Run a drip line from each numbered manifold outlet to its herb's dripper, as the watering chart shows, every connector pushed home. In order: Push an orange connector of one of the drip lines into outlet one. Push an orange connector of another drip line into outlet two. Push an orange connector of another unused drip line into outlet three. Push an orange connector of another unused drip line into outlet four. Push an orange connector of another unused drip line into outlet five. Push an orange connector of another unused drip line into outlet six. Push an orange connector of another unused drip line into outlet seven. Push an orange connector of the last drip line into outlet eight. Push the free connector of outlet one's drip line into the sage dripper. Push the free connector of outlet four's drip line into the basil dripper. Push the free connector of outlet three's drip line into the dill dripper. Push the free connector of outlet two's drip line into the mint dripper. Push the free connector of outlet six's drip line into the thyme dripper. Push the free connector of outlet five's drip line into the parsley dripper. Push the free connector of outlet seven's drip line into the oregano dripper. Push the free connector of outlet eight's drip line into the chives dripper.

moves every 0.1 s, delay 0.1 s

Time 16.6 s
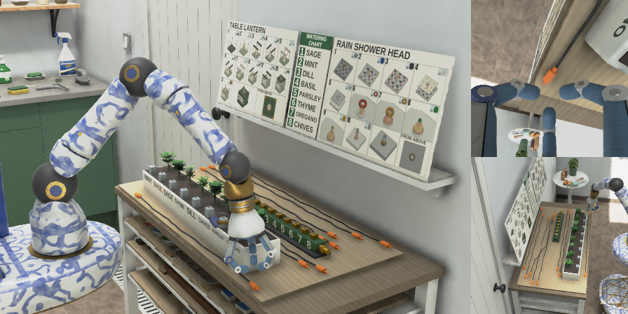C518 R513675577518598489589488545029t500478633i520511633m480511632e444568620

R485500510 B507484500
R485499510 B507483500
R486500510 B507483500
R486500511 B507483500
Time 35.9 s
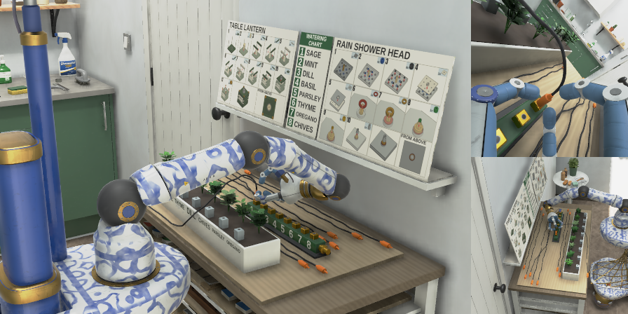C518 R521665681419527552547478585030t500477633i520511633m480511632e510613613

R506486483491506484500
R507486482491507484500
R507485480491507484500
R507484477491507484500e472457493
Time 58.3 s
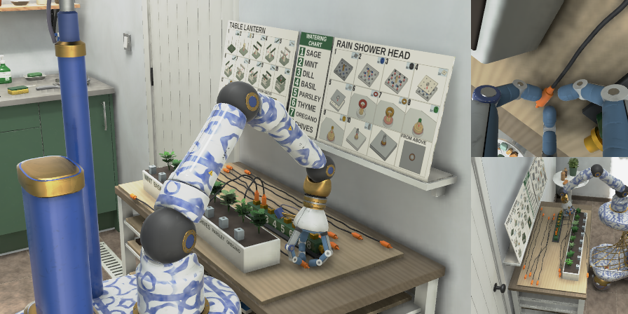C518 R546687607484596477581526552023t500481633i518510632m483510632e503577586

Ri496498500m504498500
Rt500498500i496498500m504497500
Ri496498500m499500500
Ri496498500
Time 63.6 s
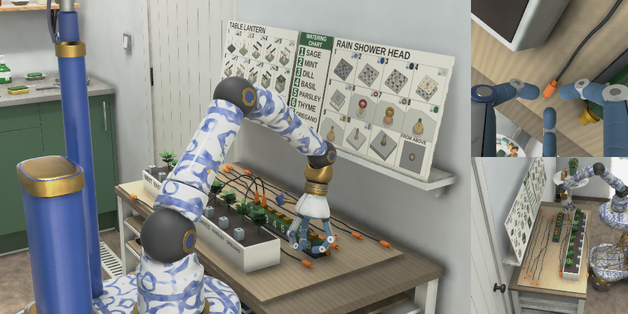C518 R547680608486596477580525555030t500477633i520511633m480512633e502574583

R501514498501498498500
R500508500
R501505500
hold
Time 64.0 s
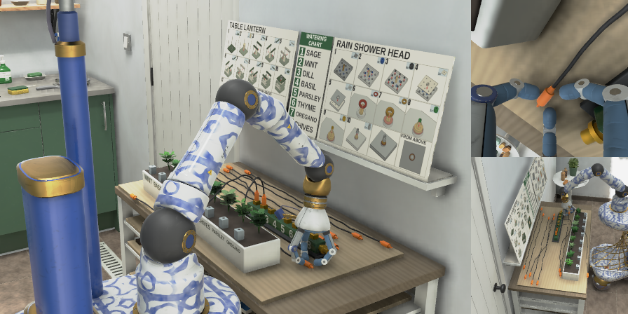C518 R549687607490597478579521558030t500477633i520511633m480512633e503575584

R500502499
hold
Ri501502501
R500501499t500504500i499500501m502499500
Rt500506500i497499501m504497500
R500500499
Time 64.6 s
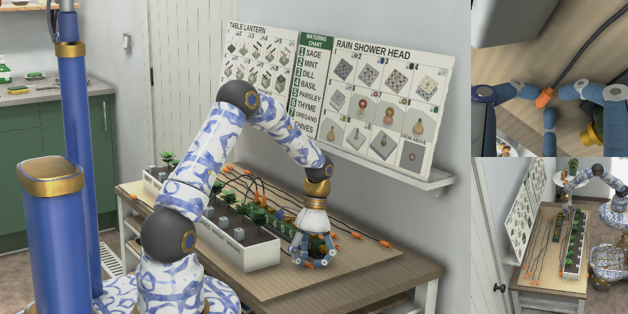C518 R549688607490597479578521558028t500478633i519510631m480512632e503575584

Rt500504500i497499501m504497500
Rt500504500i496498501m504498500
R500501500t500499500i496498501m502499500
R500502500i496498501m499500500
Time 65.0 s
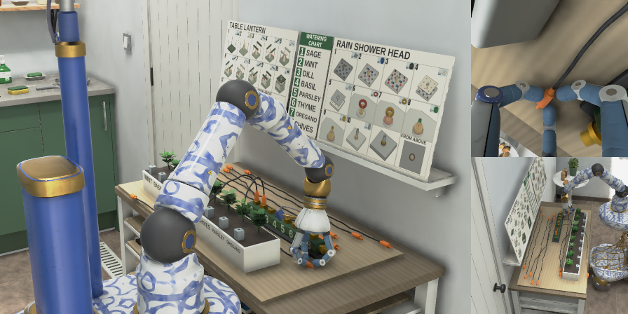C518 R549688607490597479579521558019t500484633i516509632m485509633e503575584

Ri496498500
R500502499i496498501
R500503499i496498501
Rt500503498i497499498m504498497
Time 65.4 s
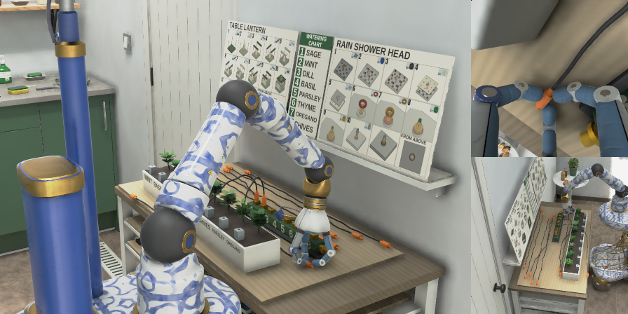C518 R548688607490597479579521558017t500482633i512506632m484509633e503575585

Rt500504498i497499498m506497497
Rt500504498
R501498499i497498498
R501493499t500504498i496497498m502497498
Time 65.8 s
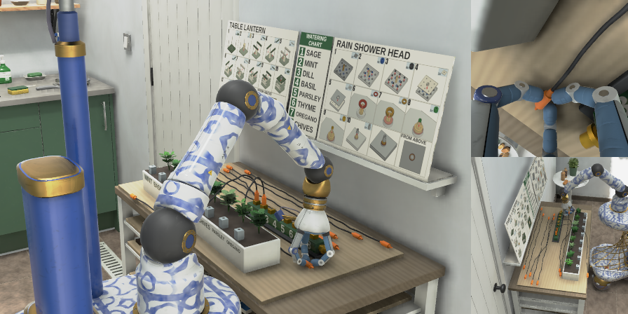C518 R548688607490597479579521558013t500483632i510506631m488508631e503576585

R502485502t500505498i496496497m502496498e494496499
R502481504t500506498i495495497m503496498
R501487504t500507497i495495496m503495498
Rt500508496i494494495m504495497
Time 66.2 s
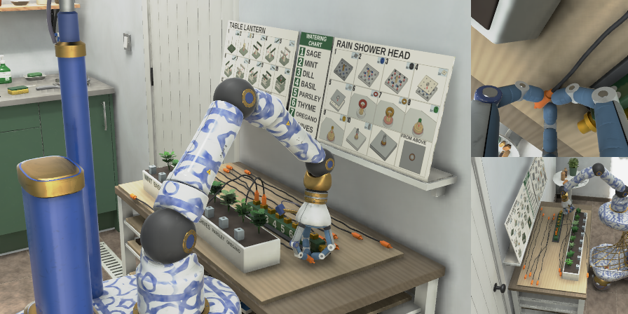C518 R549683608490597479579521558011t500483633i509506632m489507631e501574584

Rt500509495i493493494m504495497
Rt500509494m505494496
Rt500510494i492492493
Rt500511493m505493496
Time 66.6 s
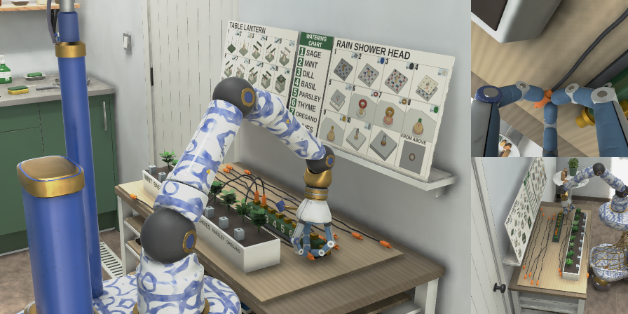C518 R549682608490597478579521558010t500483633i509506632m491507630e501574584

R500499501i491491492
R498494504504499503500t500512492i491491491m504492496
R495488508508499505500i490490490
R492480513512499508500t500513491m504491496
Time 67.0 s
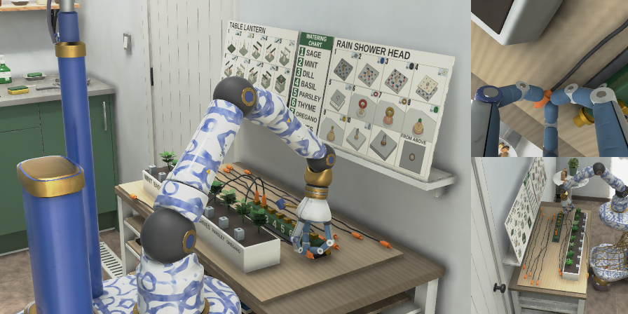C518 R549680609488598482578521559009t500483633i508506632m492507630e501573583

R489475518514498510500t500514490i490489489m504491495
R488473523515498510500i489489488
R487472525515499510500t500515489i488488488m505490495
R487472528516499511500t500516488i488488487
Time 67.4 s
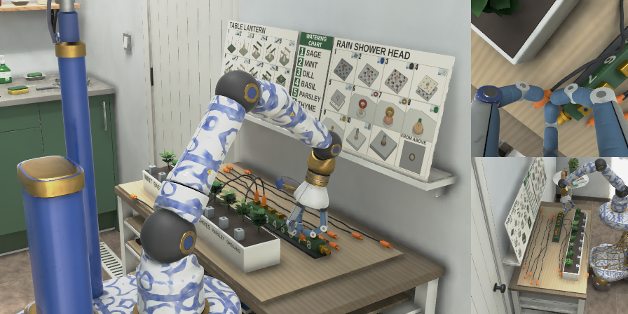C518 R544670618475597501574518565009t500483634i508505632m493507630e503569576

R488473529516499511500t500517487i487487486m505490494
R488475531516499511500m506489494
R487476533516499511500t500518486i486487485
R487478533516499511500t500518485i486486484
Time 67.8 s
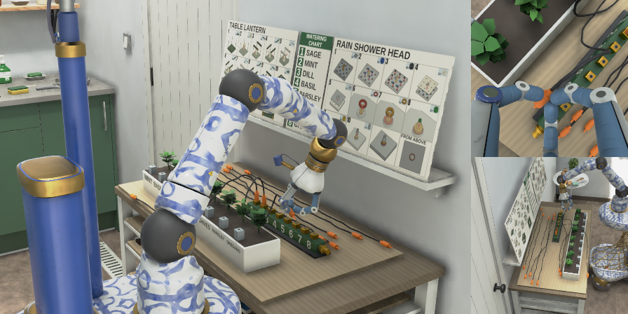C518 R538659631461590521570514570008t500483634i508505632m493507630e505567572

R488480533516499511500t500519484i485486483m506488493
R488483534516499511500
R489486534516499511500i484486482m507488493
R491490533516500511500
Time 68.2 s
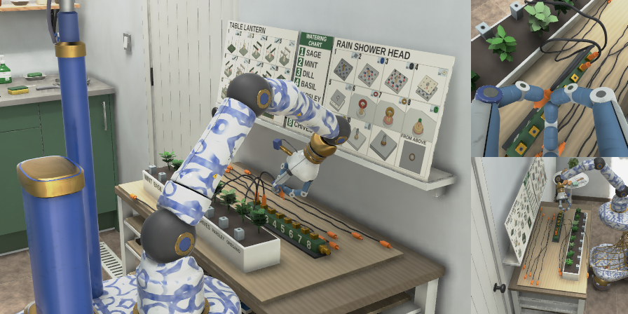C518 R532650646448576539567508574008t500483634i509505632m493507630e509569571

R492494531516500510500
R493500529516500510500
R494505528516500510500i484485482m505487494
R497511526517500511500
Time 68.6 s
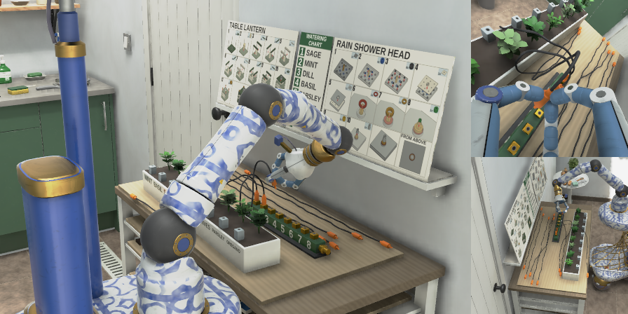C518 R528648659438558553565501576008t500483634i508505632m493507630e515575573

R498516523517500511500e523531510
R501524519516500510500
R502529516515500510500t501519483m504487495
R504530511513500509500
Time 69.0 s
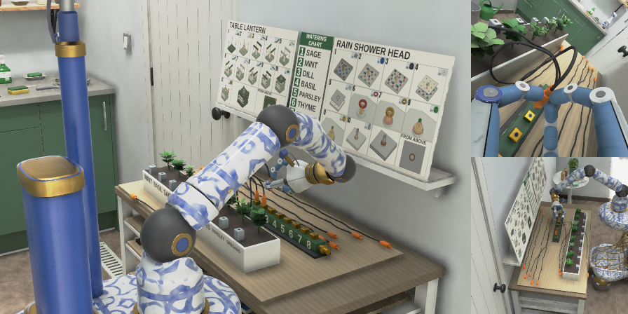C518 R528655669430535563565493576008t500483634i508505632m493506630e524588577

R504526506511500507500
R502515502t501519484i486486483m501488497
R501506500502501501500t501516487i490487488m497491500
hold
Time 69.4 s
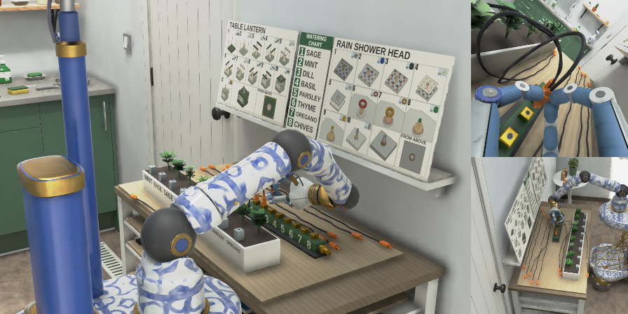C518 R529663671427521566565489575008t500483634i508505632m493506630e532603579

Rt501516486
Rt501517485
hold
hold
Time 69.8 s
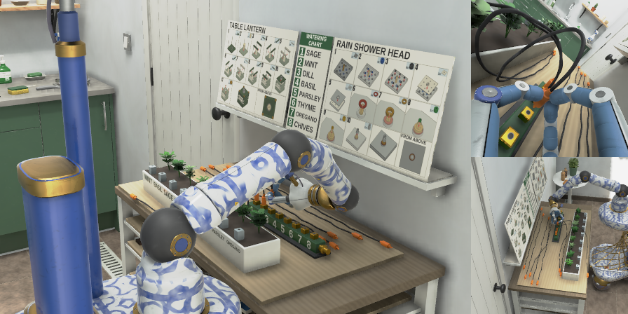C518 R529663671428521566565489575008t500483634i508505632m493506630e532603579

hold
hold
hold
hold
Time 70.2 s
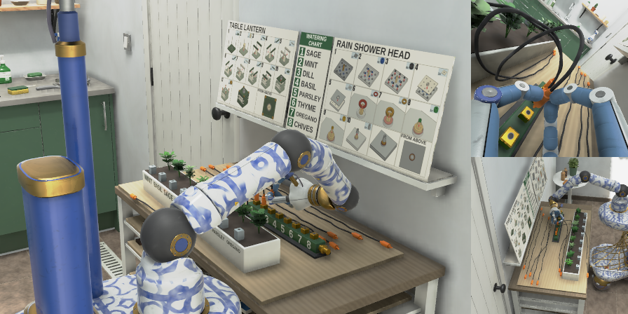C518 R529663671428521566565489575008t500483634i508505632m493506630e532603579

hold
hold
hold
hold
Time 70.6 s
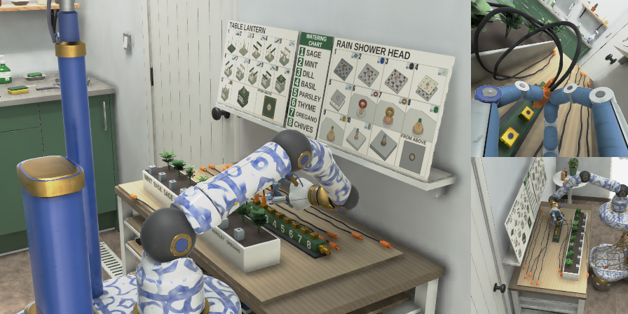C518 R529663671428521566565489575008t500483634i508505632m493506630e532603579

R501505499500497500500
R502510499500495501500
R501511500499496501500
R499508502
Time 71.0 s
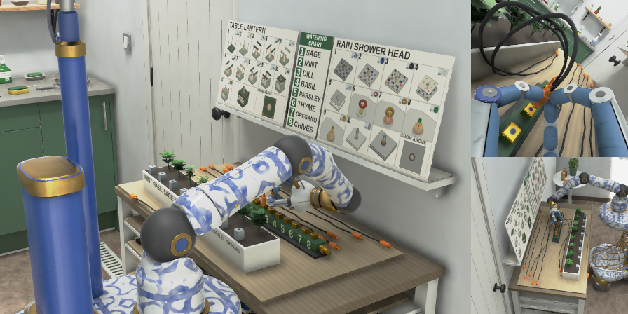C518 R529666671425520563562490578008t500483633i508505632m493506630e533606580

R498505503
R498505503
R499506501
R500506499t501517487
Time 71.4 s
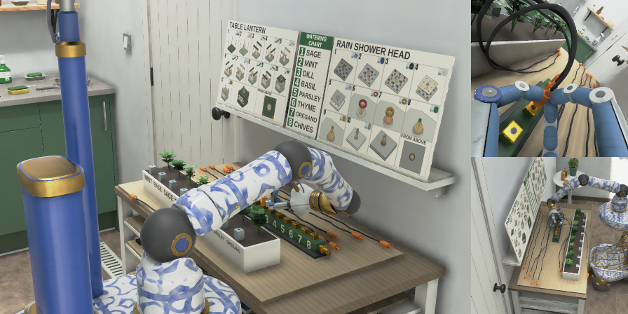C518 R529668672424521562562491578008t500483633i508505632m493506630e533609581

R501506500t501518486i489486486m499490499
Rt501519484i487485483m501489497
Rt501520483i485485481m503488496
Rt501520483
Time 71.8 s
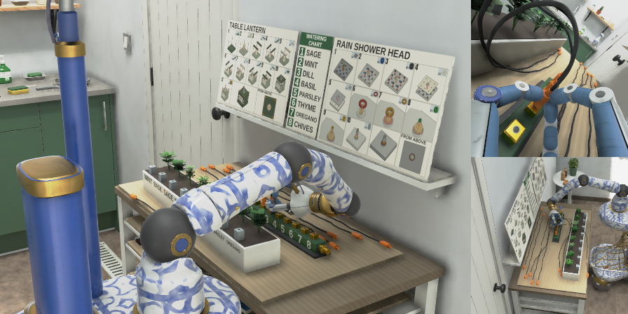C518 R529670672424521562562491578008t500483633i508505632m493506630e533610582

Rt501520483i485484481m502487496
R500503500
R500506500
R501509500t501520482m501487497
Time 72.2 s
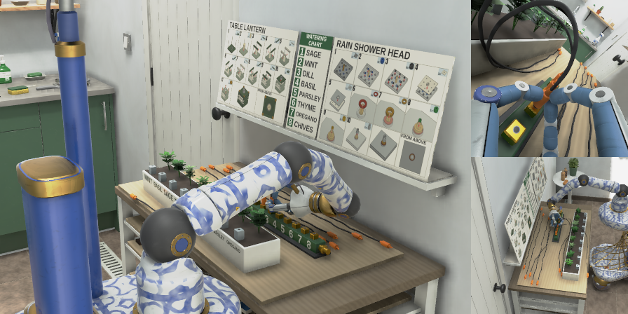C518 R529670672424521562562491578008t500482633i508504632m493506630e533610582

R501510500
R501511501t500519487i481490481m514490485
R500508501
hold
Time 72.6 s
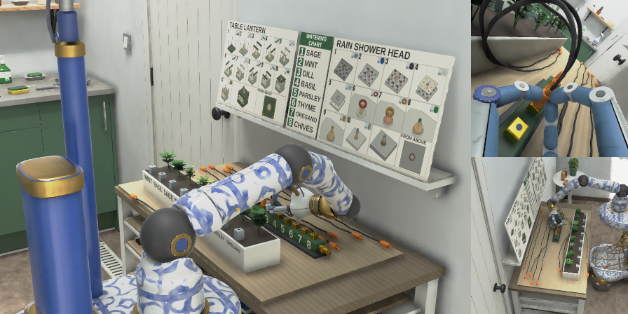C518 R529671671424520562562491578007t500483633i509504632m496506629e533612582

Rm510490488
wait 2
R501504501
R501500501
R501498501
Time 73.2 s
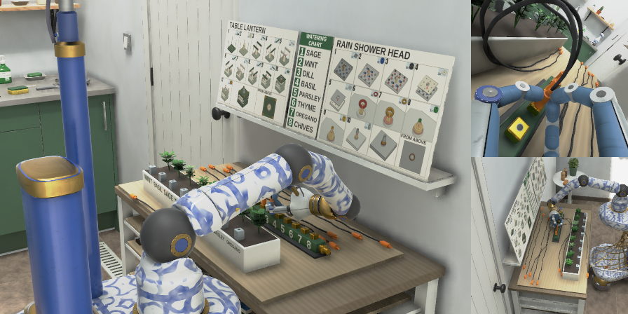C518 R529671671424520562562491578007t500483633i509505632m496507628e533612582

R501497501
hold
hold
R500498501
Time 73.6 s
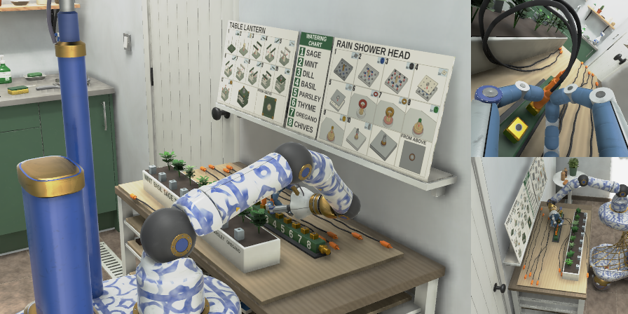C518 R529671671424521562562491578007t500483633i508505632m495507628e533611582

Rt500514490i486491487m509492491
R500499501t500505497i495497496m503497497
Rt500499500i501500500m499500500
Rt500499500i501501500m499501500
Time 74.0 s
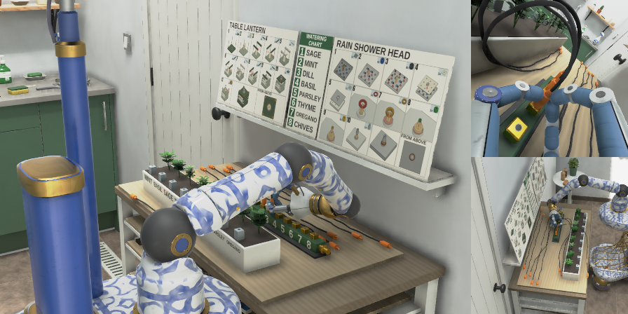C518 R529671672424521562562491578007t500483633i508505632m495507629e533611582

Rt500498500i502501500m499501500
R500500500t500498500i502502500m498501500
R500500500t500495500i506504500m494503501
R500498499t500492500i510505500m489504502
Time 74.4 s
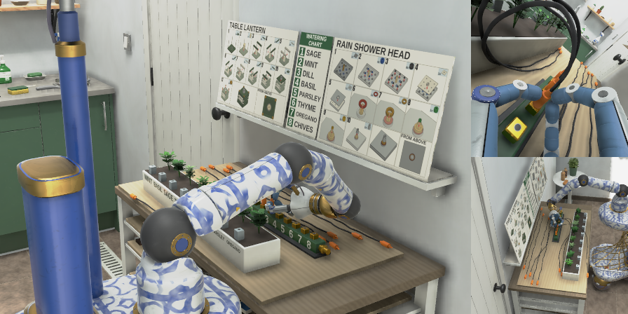C518 R529671672424521562562491578012t500480633i510507632m493508629e533611582

R501495498t500495499m490503503
R504492493t500500499m492502503
R507491489t500503500i502501501
R507491489497501497500t500503500
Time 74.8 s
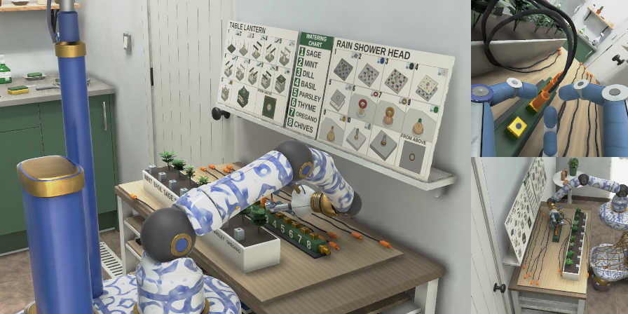C518 R530668670425521562562491578029t500475633i519511632m482511632e534609581

R505491491493503494500
R505488489489504491500m499500500
R508485486487505489500
R510483483486505487500
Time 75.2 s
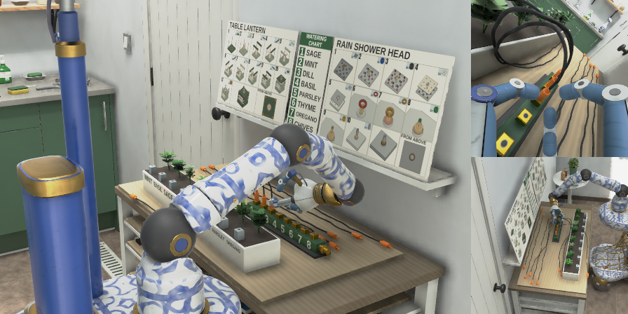C518 R533664665430535563565493576029t500477633i519511633m481512632e531599577

R511482481486505487500e475460495
R512482480485505488500
R512483479485505488500
R513484478486505488500
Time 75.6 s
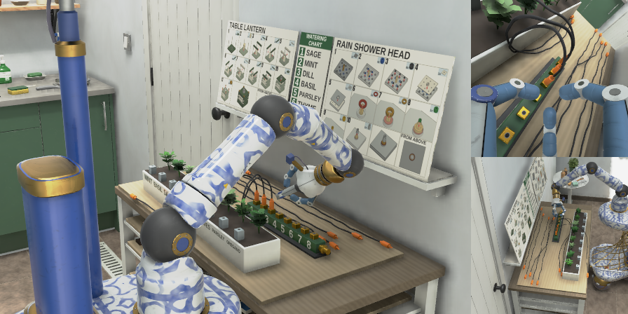C518 R538658657444559558570496571029t500477633i519511633m480512632e522582574

R514485477486505488500
R516488477485505488500
R517491477485505487500
R517495478485505487500
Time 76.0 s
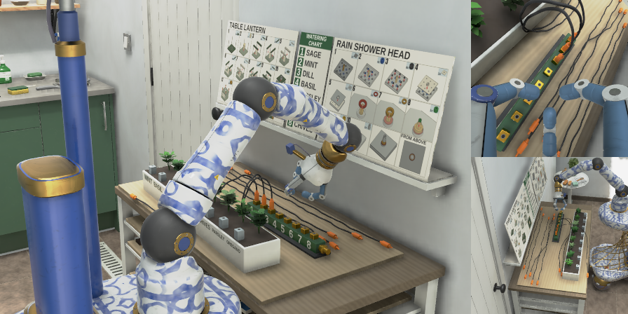C518 R545653647460578548575498566029t500477633i519511633m480512632e512571571

R517498479485505488500
R518504481485505488500
R519510484485505488500
R521518487485505488500
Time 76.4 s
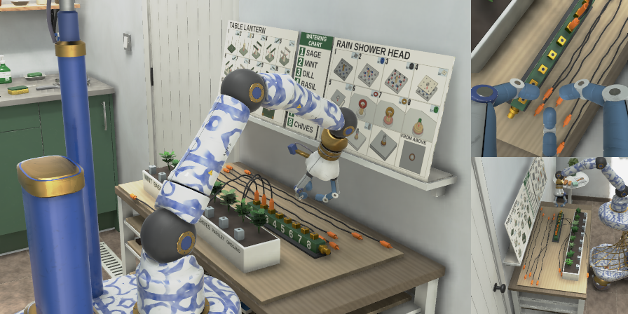C518 R553653638478592533580497560029t500477633i519511633m480512632e506567571

R522526491485505488500
R523534497485505487500
R522540502486505487500
R519539506488504490500
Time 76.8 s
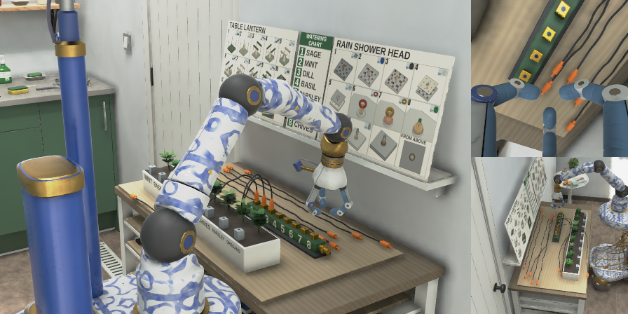C518 R563665634497599514584495555029t500477633i519511633m480512632e504571579

R514532506491503493500
R507519504495502495500
R502507502
hold
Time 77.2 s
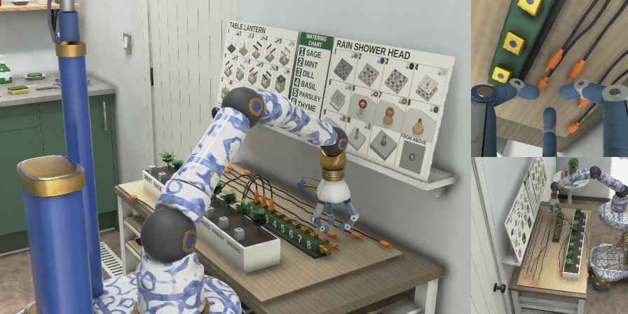C518 R568675636506600503585493552029t500477633i519511633m480512632e506580588

hold
R504507504502506499500
R508514507504512499500
R510517508505515499500
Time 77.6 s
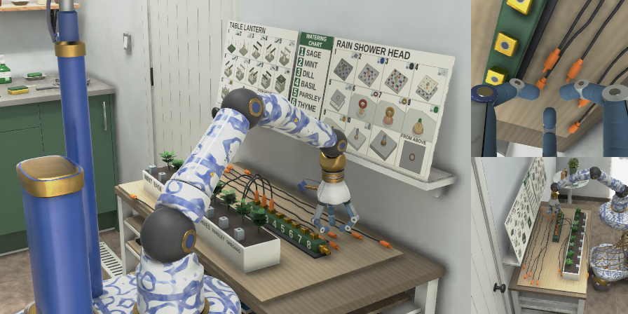C518 R570677637507600505588491547029t500477633i519511633m480512632e506581589

R509516507505514498500
R505514504503509498500
R502512501501504499500
R501508500
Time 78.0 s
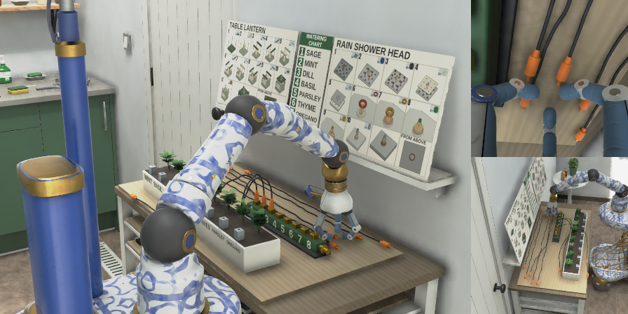C518 R573684639510599508594488531029t500477633i519511633m480512632e507585591

R501505498
R503503495
R506502491
R509501487e503499497
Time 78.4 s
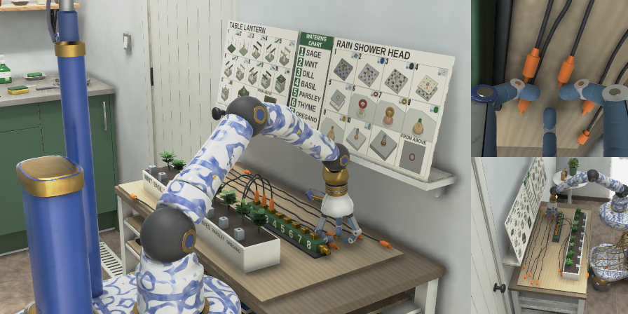C518 R574686638510599509594488531029t500478632i519511633m480512632e508586591

R511501483e504499495
R512501482t500498501e506498493
R512501483e508498493
R511501485t500498502e507498494
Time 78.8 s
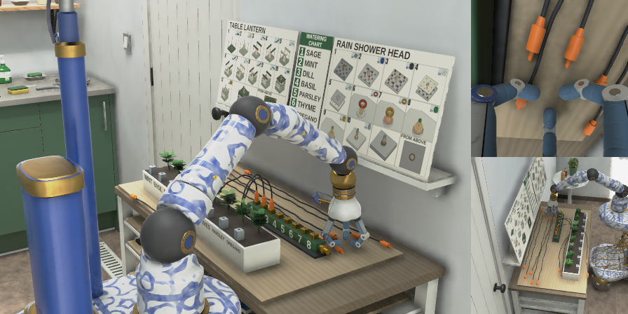C518 R578686632510599509594488531029t500478632i519511633m480512632e510586589

R509500488e505499495
R505495493e501497496
R501489498500498500500e498496498
R497486500496493502500e498499501
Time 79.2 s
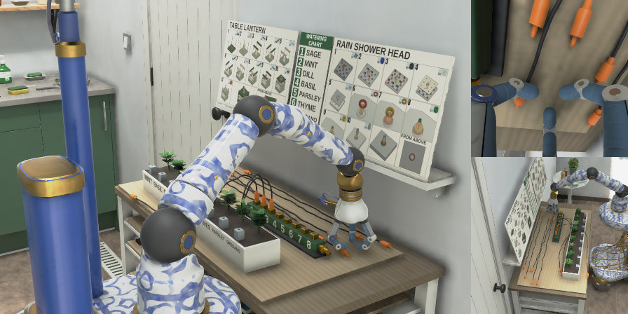C518 R581684628510599509594488531030t500476634i519511633m480512632e512585587

R494488499492488503500t500501499
R493494498490486504500
R492497498489485504500
R492498498489485505500
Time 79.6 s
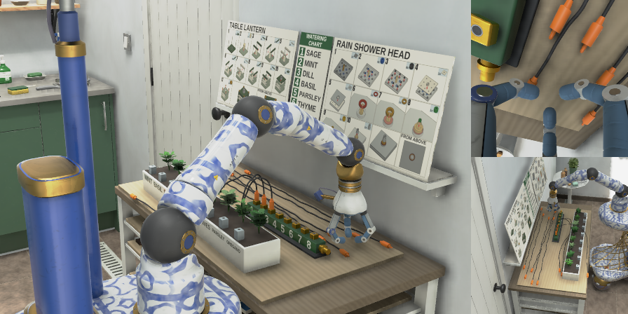C518 R578681627505600499588496547030t500477633i519511633m480512632e511585588

R492500498489485505500
R492503498490485505500
R492506499490486504500
R495505499494491502500
